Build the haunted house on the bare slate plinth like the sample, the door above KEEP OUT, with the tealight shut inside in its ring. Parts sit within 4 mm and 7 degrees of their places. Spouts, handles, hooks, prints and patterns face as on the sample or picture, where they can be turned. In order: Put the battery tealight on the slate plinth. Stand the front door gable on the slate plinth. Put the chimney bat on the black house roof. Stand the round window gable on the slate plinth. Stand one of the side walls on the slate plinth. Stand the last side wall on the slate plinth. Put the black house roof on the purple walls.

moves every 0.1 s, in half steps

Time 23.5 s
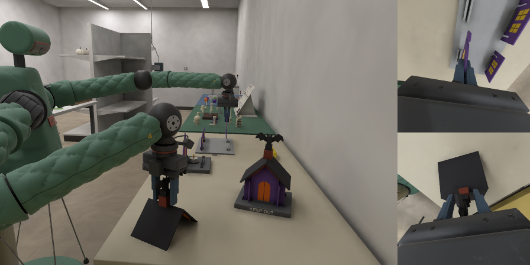C513 R481590420500600500587500450044e380573354 L540577627500600500400500508003e417523661

L459486397
L458492399
L457494395
L457494395
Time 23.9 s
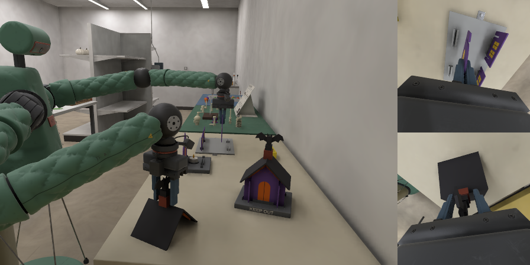C513 R481590420500600500587500450044e380573354 L533576609500600501400500508003e417520661

L457494397
L457494397498500500500e518494466
L459494397e518492462
L459492397
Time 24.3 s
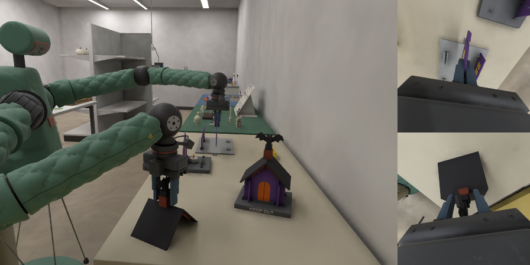C513 R481590420500600500587500450044e380573354 L524575584500600500400500508003e418517657

L459494397
L459494397
L459496397
L457496397
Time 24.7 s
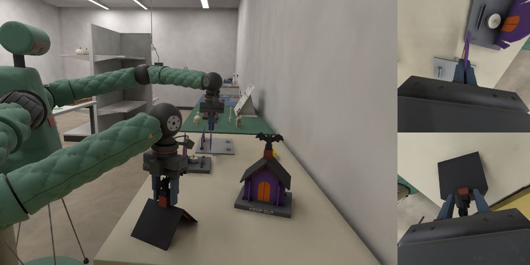C513 R481590420500600500587500450044e381573354 L516574563500600500400500508003e421515650

L457498397
L459502397
L465508414
L472514437
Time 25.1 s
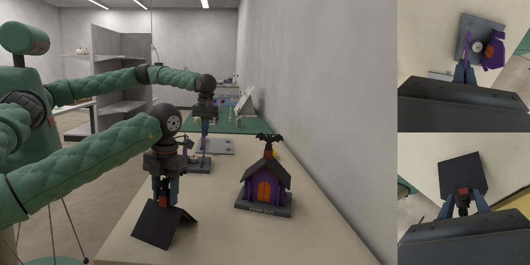C513 R481590420500600500587500450044e381573354 L509576544500600500400500508003e425514641

L483512468
hold
hold
hold
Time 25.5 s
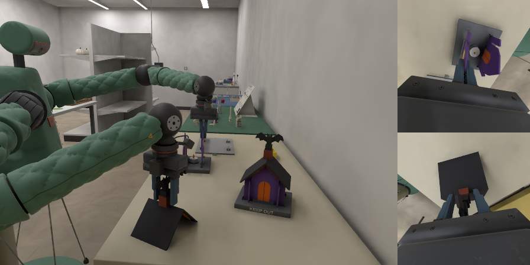C513 R481590420500600500587500450044e381573354 L507578541500600500400500508003e425515639

hold
hold
L498506500
L498518500
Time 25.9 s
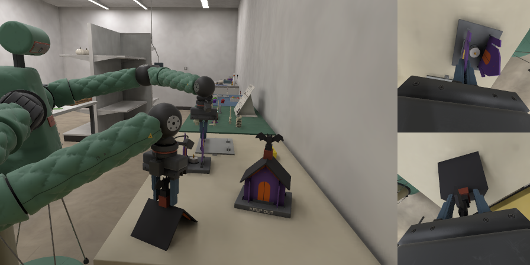C513 R481590420500600500587500450044e381573354 L507579541500600500400500508003e426515638

L498524500e510516483
L498524502
L498520502
L496518502
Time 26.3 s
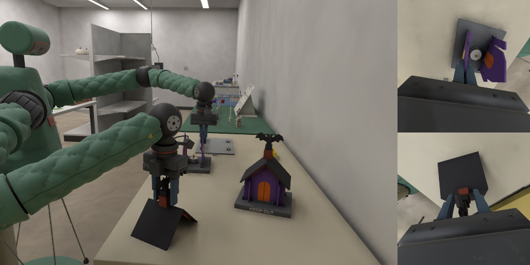C513 R481590420500600500587500450044e381573354 L508584541500600500400500508003e426517638

L496510500
hold
hold
L498496502
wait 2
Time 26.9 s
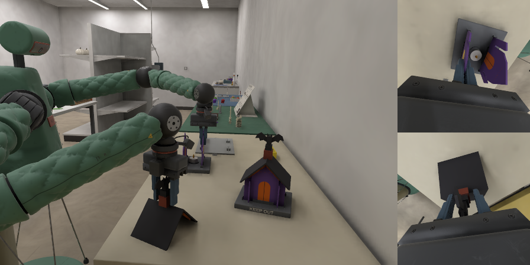C513 R481590420500600500587500450044e381573354 L508585541500600500400500508003e426518638

R498496502
L496496502500500500510
L496496502500500500506
hold
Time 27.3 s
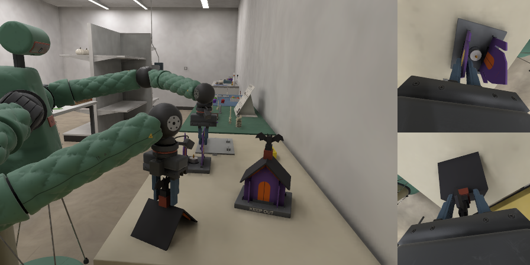C513 R481590420500600500587500450044e381573354 L507585541500600500400500508013e426518638

hold
L498490500
L498470500
L498444502
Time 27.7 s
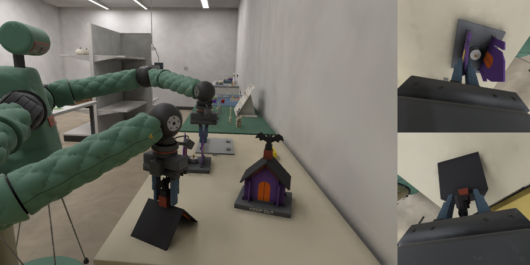C513 R481590420500600500587500450044e381573354 L508581541500600500400500508008e426517638

L498414504
L496402518
L495412546
L498444578
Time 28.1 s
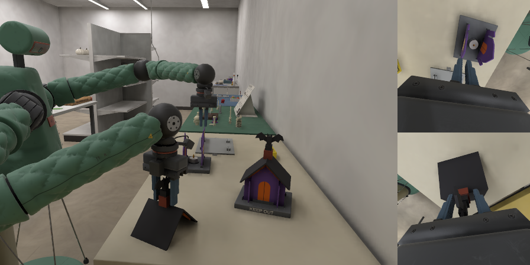C513 R481590420500600500587500450044e381573354 L507564547500600500400500508008e423509641

L497482600
L497510606
L497528608e478522560
L497536604e478524556
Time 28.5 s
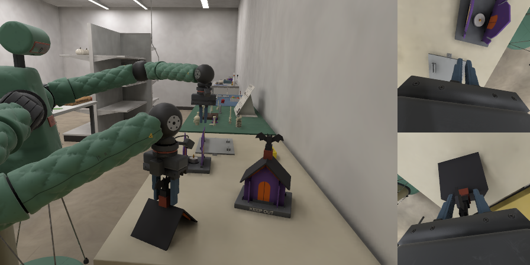C513 R481590420500600500587500450044e381573354 L507567568500600500400500508008e417510655

L497540600e478526552
L497544602e478534552
L497546602
L495550600
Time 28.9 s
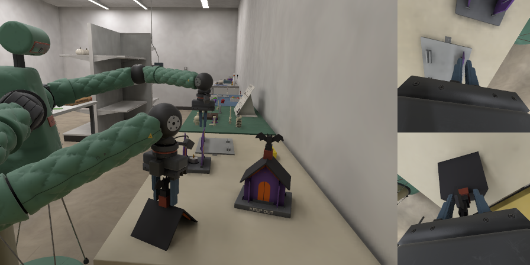C513 R481590420500600500587500450044e381573354 L507577589500600500400500508008e410515669

L498550598
L497550590
L497544568
L498532542
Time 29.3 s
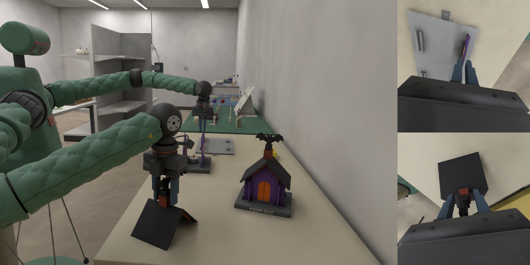C513 R481590420500600500587500450044e380573354 L507587605500600500400500508008e405521679

L496516518500500498500
hold
hold
L498496500
hold
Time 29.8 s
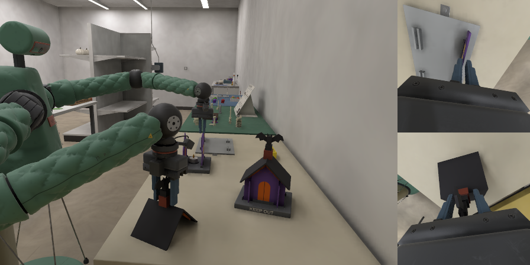C513 R481590420500600500587500450044e380573354 L507588606500600500400501508008e404523680

L498498502500500500517
L498506502
L498516500
L498526500
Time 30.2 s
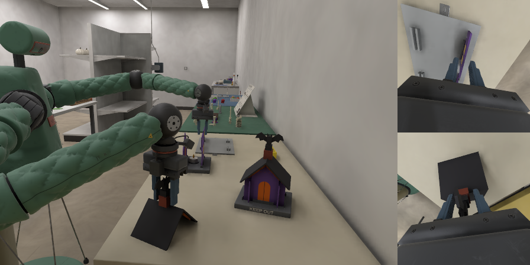C513 R481590420500600500587500450044e381573354 L507591606500600500400500508025e404524680

L498530500
L498522500
hold
L498498502
hold
L498498502500500500475
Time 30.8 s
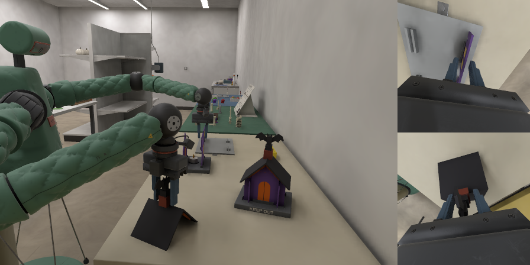C513 R481590420500600500587500450044e380573354 L508595606500600500400500508025e404526680

hold
hold
hold
hold
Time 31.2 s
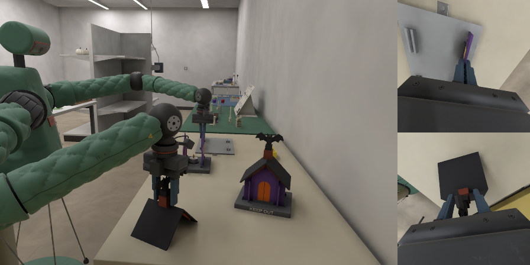C513 R481590420500600500587500450044e381573354 L508595606500600500400500508003e405526680

hold
L498494502
L498478502
L498456500500498500500e507482487
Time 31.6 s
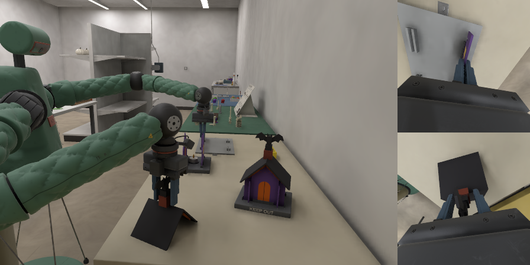C513 R481590420500600500587500450044e381573354 L508594606500600500400500508003e404526680

L495436489500488500500e508470483
L492424477500474500500e510464477
L490426461500464500500e515464469
L489438449500462500500
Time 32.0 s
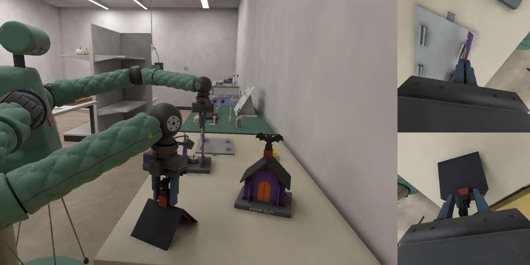C513 R481590420500600500587500450044e380573354 L507581602500600500400500492003e405517677

L488448438500462500500
L487452430500462500500
L487458430500462500500
L485462428500462500500
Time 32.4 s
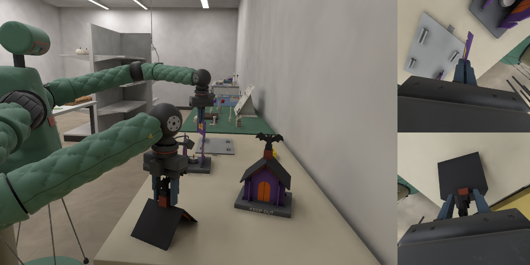C513 R481590420500600500587500450044e381573354 L505570586500600500408500462003e408511670

L486462426500462500500
L486462426500462500500
L484464424500462500500e526472442
L486464426500462500500e524470440
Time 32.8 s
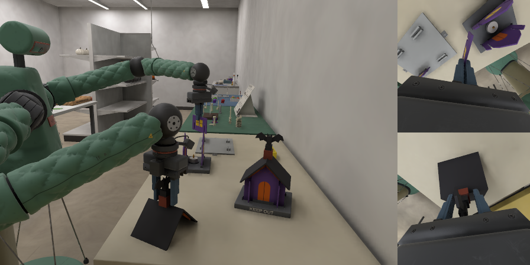C513 R481590420500600500587500450044e381573354 L502563571500600501421500439003e412504661

L486464426498462500500
L485464428498462500500
L485466428500462500500
L486466426500462500500
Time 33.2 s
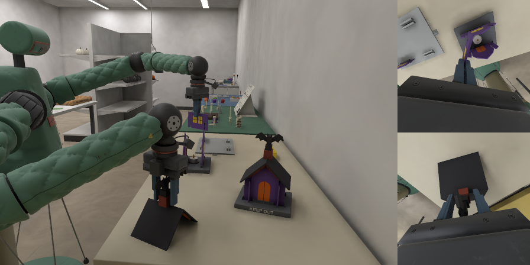C513 R481590420500600500587500450044e381573354 L500558557499600500438500422003e414498652

L484470422500462498500
L484476422500462498500
L484492422500460500500
L486510426498462500500
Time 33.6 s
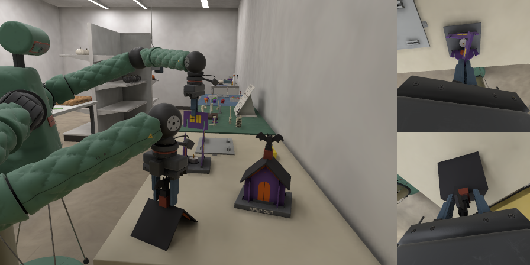C513 R481590420500600500587500450044e381573354 L497554539499600500465500406003e417492640

L486536438498462500500
L490556457500462500500e523516452
L492558477500468500500e520518464
L495546489500476498500
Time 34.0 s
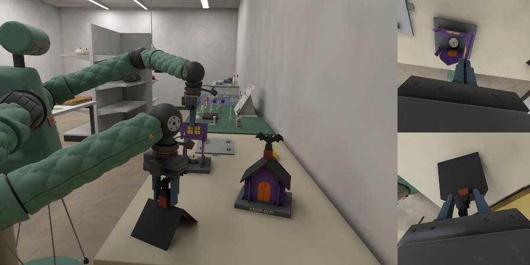C513 R481590420500600500587500450044e381573354 L496565531499600500489500401003e420493633

L496526498500486498500
hold
hold
hold
hold
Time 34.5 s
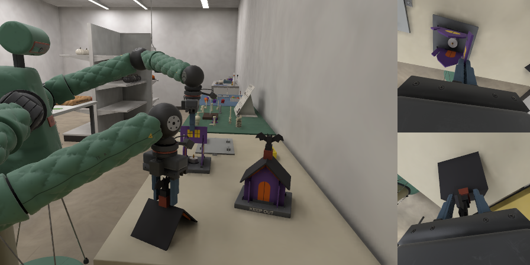C513 R481590420500600500587500450044e381573354 L496567531500600500493500400003e421494632

L494508501
L492522503
L494536503
L496544502
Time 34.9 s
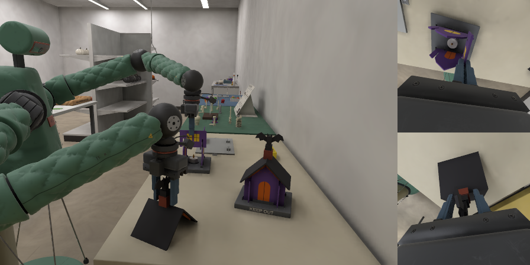C513 R481590420500600500587500450044e381573354 L495573531500600500493500400003e421496633

L496548500
L496548500
L496538502
L498524502
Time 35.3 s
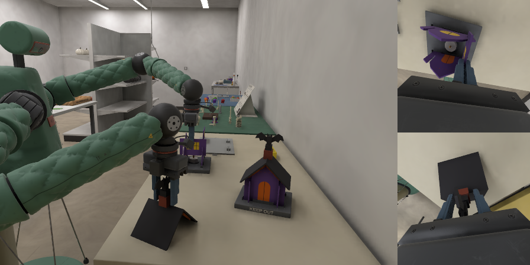C513 R481590420500600500587500450044e381573354 L495581531500600500492500400003e423500633

hold
hold
hold
L498510500
L498522500498500500500
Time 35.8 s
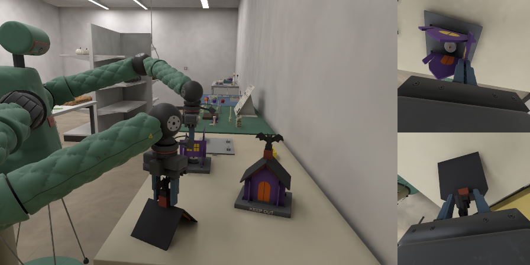C513 R481590420500600500587500450044e381573354 L495583531500600500492500400003e423501633

L498534500
L498536502
L496534502500500498500
L494530501
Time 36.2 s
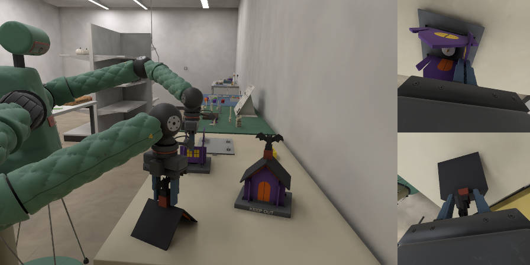C513 R481590420500600500587500450044e381573354 L495589531500600499492500400003e425505633

L492528501500500496500
L492530501498500496500
L494520501
hold
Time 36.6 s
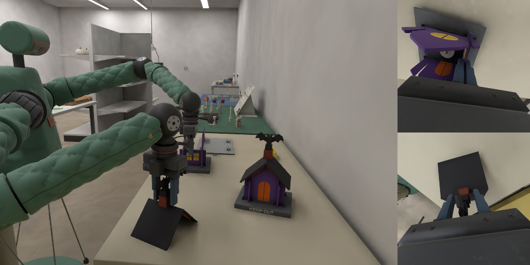C513 R481590420500600500587500450044e381573354 L495593531503600499493499400003e425506634

hold
hold
L498498502
hold
hold
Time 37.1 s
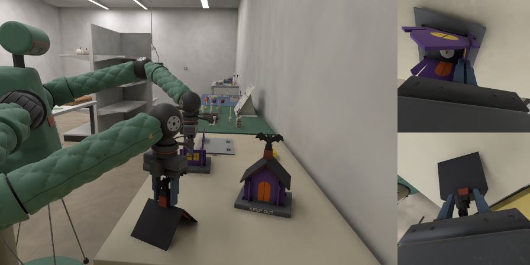C513 R481590420500600500587500450044e381573354 L495593531503600499492500400003e425506634

hold
L496496502
hold
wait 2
L498496502500500500523
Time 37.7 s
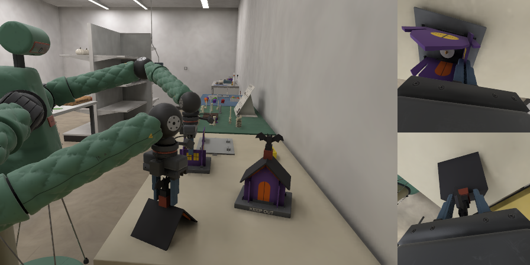C513 R481590420500600500587500450044e381573354 L495593531503600499493499400003e425506634

hold
hold
hold
hold
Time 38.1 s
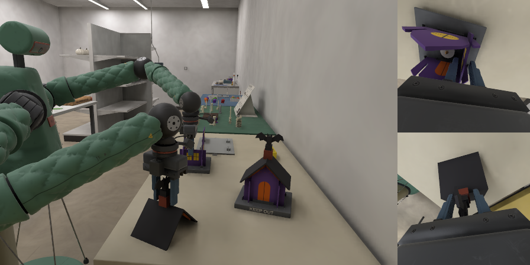C513 R481590420500600500587500450044e381573354 L495593531503600499493499400026e425506634

L496488500
L496472500
L499448512500510500500
L501428532500524500500
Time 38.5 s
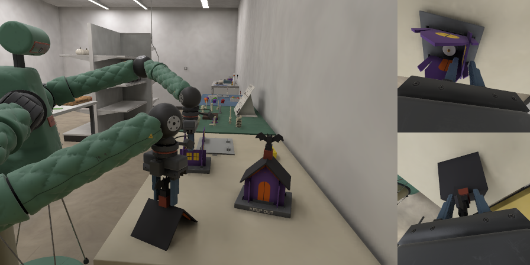C513 R481590420500600500587500450044e381573354 L495587532503600499488500401026e424504635

L504428559500534500500
L508442581500538500500
L510466596500538502500
L512480600502538502500
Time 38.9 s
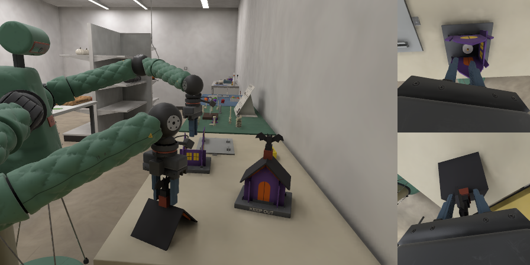C513 R481590420500600500587500450044e381573354 L497576549502600498463499407026e418502647

L513490604502538500500
L511494604502538500500
L509498604500538500500e478524554
L511502606500538502500e479524550
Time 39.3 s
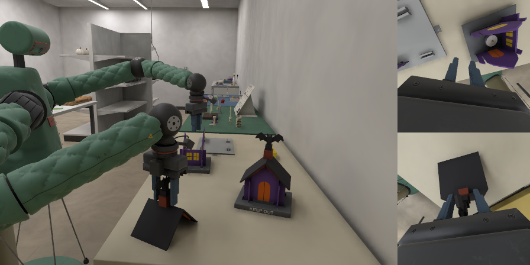C513 R481590420500600500587500450044e381573354 L500576569501600498439500421026e413505660

L511504604500538500500
L511506606502540500500
L511508604502540500500
L512510600502538500500
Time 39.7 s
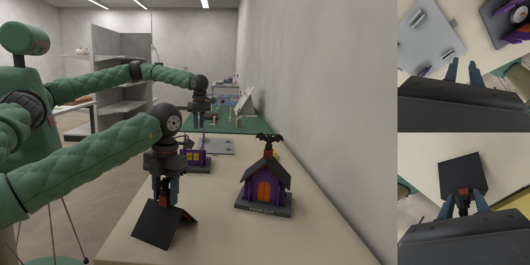C513 R481590420500600500587500450044e381573354 L503578591500600499420500441026e406510672

L511510602500538500500
L511508604500538500500
L511510602500538500500e483522528
L511512602502538500500e485522525
